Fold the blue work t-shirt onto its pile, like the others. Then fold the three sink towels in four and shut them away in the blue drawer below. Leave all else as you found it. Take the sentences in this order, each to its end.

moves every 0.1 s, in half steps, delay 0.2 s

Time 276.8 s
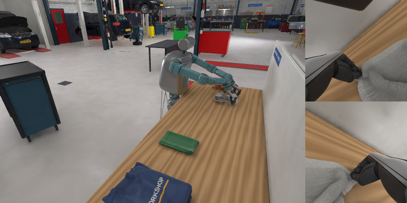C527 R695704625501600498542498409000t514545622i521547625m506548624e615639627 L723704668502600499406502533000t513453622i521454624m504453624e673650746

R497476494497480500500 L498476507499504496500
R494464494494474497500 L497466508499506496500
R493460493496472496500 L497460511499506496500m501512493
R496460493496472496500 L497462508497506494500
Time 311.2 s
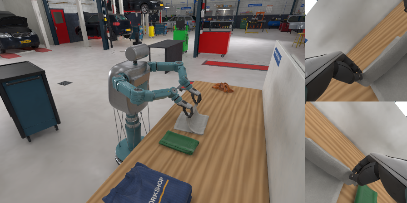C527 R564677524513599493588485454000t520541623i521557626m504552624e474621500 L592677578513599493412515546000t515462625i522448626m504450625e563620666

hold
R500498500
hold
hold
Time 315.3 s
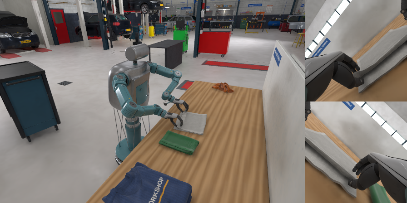C527 R549701531547587483581450470025t515527625i521566626m504567625e460643497 L570701588547587482419550530025t515473625i521433625m504433625e559643663

hold
R499492501501500504500t500495499i500505500m500504500 L499492501503498506500t500505500i500495500m500495500
R497482503504500510500t500490499i500511500m500510500 L499482501505498511500t500510500i500489500m500490500
R497470503505500517500t500485499i500516500m500515500 L499472501507498516500t500515500i500485500m500485500e510468504
R497466506508500523500t500488500i500512500 L496468501510500521500
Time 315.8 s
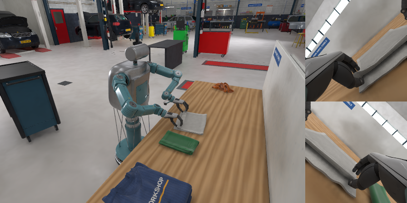C527 R548699531544588484583453469032t515524624i521570625m504570625e460641497 L569699588543589484417546530033t515477625i521429625m504429625e559642664

R500470506509500527500e517450495 L499468499509500527500
R504476504511500531500 L501476496511500531500
R508482503511500531500 L506484492511500531500
R513486502512500530500 L509488489512502530500
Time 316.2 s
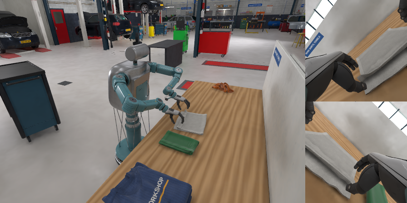C527 R548693533526596490590472467055t515512624i521582625m504582625e463632496 L568693588526596491410528533055t515488625i521418625m504418626e561634666

R517490500512500530500 L513490488512502530500
R520492500512500533500 L514492486511500531500
R520496500512500533500 L514496486511500531500e502480484
R520498500511500531500 L516498485511500531500
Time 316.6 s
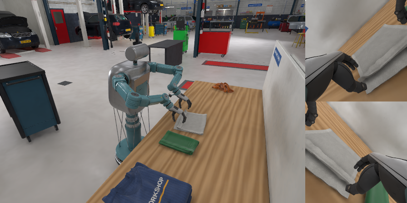C527 R550691533504600498594496465056t515511624i521582625m504582625e469625498 L570691586504600499406504535056t515489625i521418625m504418626e562630665

R521506499511500531500 L517504483511500531500
R524512499512502530500e543492530 L517512483511500528500
R523516500511502526500 L517518486508500526500
R520516500508500520500 L514518489507500521500
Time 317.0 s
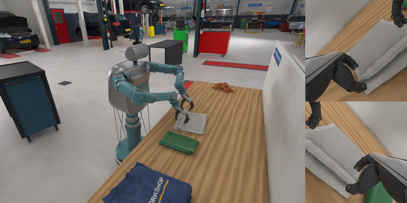C527 R554692533481598507592520466056t515511624i521582625m504582625e478622504 L573692583481598508408480534056t515489625i521418625m504418626e562628660

R514516500505500517500 L511516492505500517500
R508512500504500513500 L507510493505500511500
R506506500 L504506496
hold
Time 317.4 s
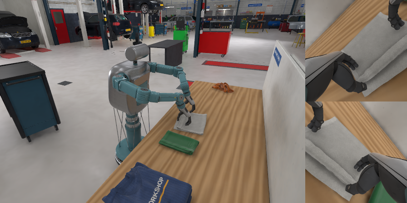C527 R557695534468594512588534467056t515511624i521582625m504582625e484624509 L575695581468594512412466533056t515489625i521418625m504418626e561630656

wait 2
L501500501
hold
L501500501
hold
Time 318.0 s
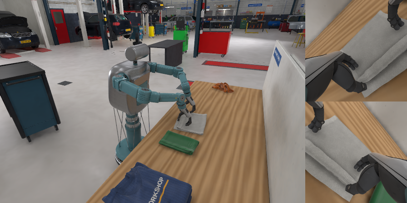C527 R557695534468594512588534467056t515511624i521582625m504582625e485624509 L575695581468594513412466533056t515489625i521418625m504418626e561630655

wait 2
R497506500 L499506501
R496512501 L494512503
R490516504 L490514504
R487514507 L486514505
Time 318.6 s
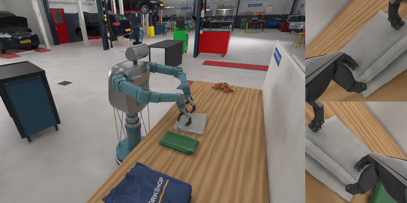C527 R557696534468594512588534467056t515511624i521582625m504582625e484625509 L574697581468594513412466533056t515489625i521418625m504418626e561631656

R481510507 L480510508
R479504507 L477504508
R477500508 L477500508
R477500508 L477500508
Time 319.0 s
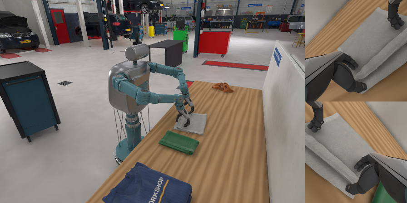C527 R553699535468594512588534467056t515511624i521582625m504582625e482626507 L570699583468594513412466533056t515489625i521418625m504418626e561632657

R477500508 L476500509e503494509
R477500508 L476500509
R479500507 L479498507
R481500507e492492494 L481500507
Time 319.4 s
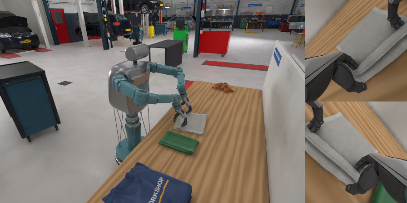C527 R548698537468594512588534467056t515511624i521582625m504582625e480625505 L566699585469594512412466533056t515489625i521418625m504418626e561631659

R486500505 L486500505
R490500504 L490500504
L493500501
hold
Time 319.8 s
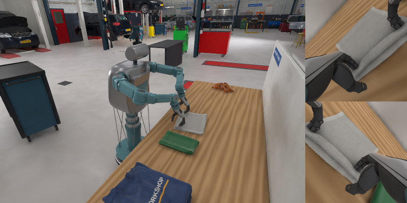C527 R545698538468594512588534467056t515511624i521582625m504582625e478624504 L562698586468594513412466533056t515489625i521418625m504418626e561631660

hold
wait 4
L499500499
hold
hold
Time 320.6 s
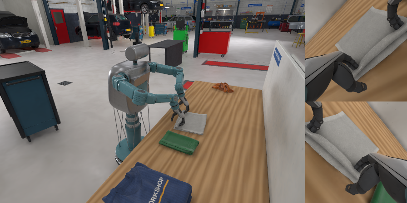C527 R545698538468594512588534467056t515511624i521582625m504582625e478624504 L562698586468594513412466533056t515489625i521418625m504418626e561631660

hold
R491500503 L491500503
R483500505 L481500507
R473498509 L470500512
R466498514 L462498515
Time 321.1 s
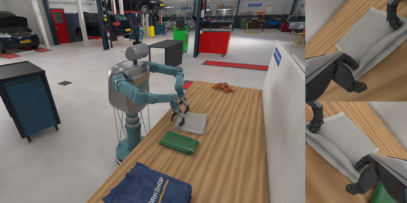C527 R544699538468594512588534467056t515511624i521582625m504582625e477624503 L561698586468594513412466533056t515489625i521418625m504418626e561632661

R463498513 L460494513
R466496514 L464488512
R474484508 L476478509500502500500
R481472507500498500500 L489466505497506497500
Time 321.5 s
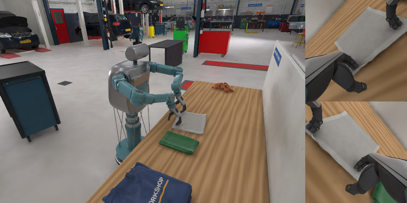C527 R537698541468594512588534467056t515511624i521582625m504582625e473624500 L553697589469594512412466533056t515489625i521418625m504418625e561632662

R489466503499496496500e487476490 L497464503497508494500
R494466500497492491500 L500466503496510493500e506476509
R500468497497490489500 L503468503496512493500
R501468496499492490500 L504470504494512491500
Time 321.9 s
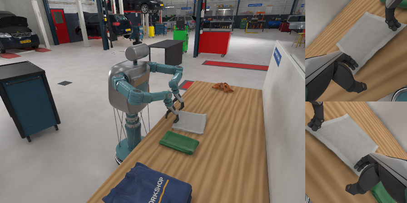C527 R533692542470595510590531469056t515511624i521582625m504582625e471620498 L551691590472595512412470537056t515489625i521418625m504418625e562628664

R504468493497492491500 L506472506496512490500
R506470492496492490500 L508474506497512491500
R509474492496492490500 L511478506496512493500
R509478492497492491500 L513482504496510493500
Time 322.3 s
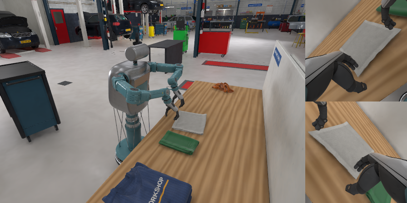C527 R534686541477597507594524474056t515511624i521582625m504582625e467617496 L552685591480597511414477546056t515489625i521418625m504418625e563624668

R509484492500494494500 L513486504497508494500
R509488492499496496500 L510490502497506497500
L506496500499502499500
hold
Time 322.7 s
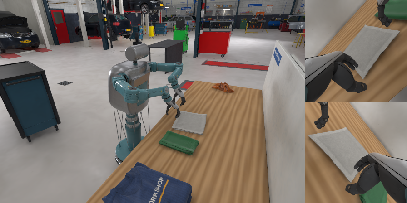C527 R536681539482598504596518478056t515511624i521582625m504582625e465616496 L555681592485598510417482552056t515489625i521418625m504418625e563623671

hold
R500500500
hold
R503498503500498500500t500507500i500494500m500495500 L500498508500504500500t500493500i500506500m500506500
R510494507501492499500t500511500i500489500m500489500 L500498520499510499500i500511500m500511500
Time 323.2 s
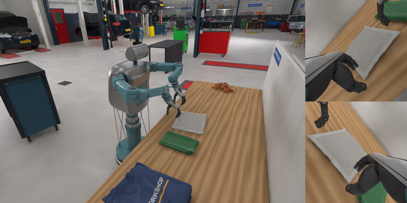C527 R537681539483598503596518479056t515511624i521582625m504582625e465616496 L555681592485598509417482553056t515489625i521418625m504418625e563623671

R517492514500486497500t501506500i500497500m500499500 L502496534496518499500m500511500
R522490520500482497500t501517497i500490498m500495499 L501496547496526499500t500495500i500505500m500505500
R528488523501478496500t500502500i500497500m500497500 L499494554497530497500t500496500i500502500m500503500
R529488525501478496500t500502500i500496500e520492512 L498496552497532497500t500495500m500501500e485490576
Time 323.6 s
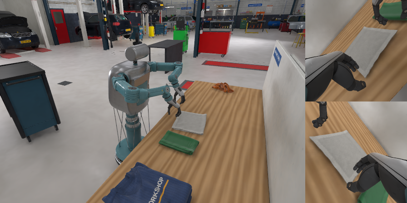C527 R539680541484599502598516486041t515520624i521575625m504576625e468616497 L556680597487599509422484561040t515482625i521428625m504428626e562623681

R528492523501478496500i500500501m500496501e521492513 L496496548496532499500t501494498i500505499m500503499
R528494523500476494500t501511498i500493499m500497499 L496496545496532499500t500498500i500501500m499500500
R526496525501476496500t500499500i500500501m500499500 L495498541497532497500
R526496525501478496500i500501500 L494498537497532497500m500499500
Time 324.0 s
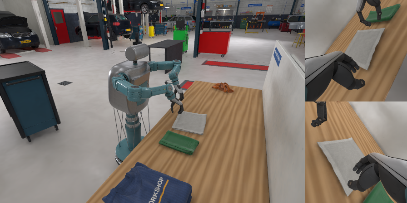C527 R545678546486599501599514502033t515524624i521571625m504572625e472615499 L555679608491599509438488578031t515476624i521431625m504430625e558621696

R525496526501478496500 L491500531496532499500i500499500
R525496526500478494500t500497501 L491500525494530497500
R525496526500478494500 L490500521496530496500
R524498527500476497500 L487500518497532497500
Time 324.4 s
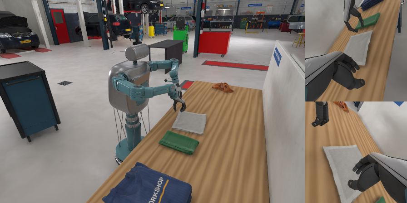C527 R551677551489599500598510519032t515523624i521570625m504571625e476616502 L554679615495600507458491590033t515477625i521430625m504429625e554621707

R524500527500476497500 L487500515497532500500
R524500527501478496500 L487500510497532500500
R521500527501478496500 L486502505497532500500
R521500527501478496500 L483504500497532500500
